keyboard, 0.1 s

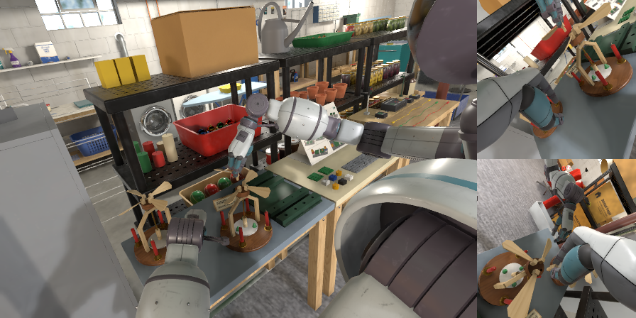R -59 482 843, -26 95 17, -49 2 -87, 0, tips 22 44 153, 24 71 155, 9 56 79. L -205 618 649, -19 94 27, 6 28 -96, 16, tips 21 -33 153, 23 -84 155, 9 -54 93. Base. Camera 1546, -5 46 89, 99 11 0

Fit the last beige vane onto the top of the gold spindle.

R> f5
